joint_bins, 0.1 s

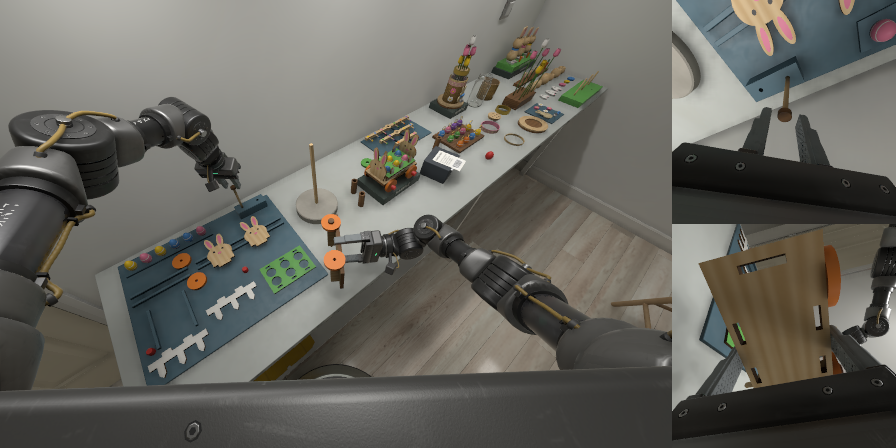R joints 37 18 -51 52 -63 44 90, 488 -21 118, -8 100 0, -1 0 100, 99. L joints 87 21 -117 46 -53 10 117, 724 322 161, 26 -2 -97, 9 100 0, 32. Torso joints 813. Base. Camera 124 -3 749, 59 -2 -81, -3 -100 0

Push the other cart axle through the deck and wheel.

128 128 128 128 128 128 128 207 128 128 128 128 128 128 128 72 128 128 128 128
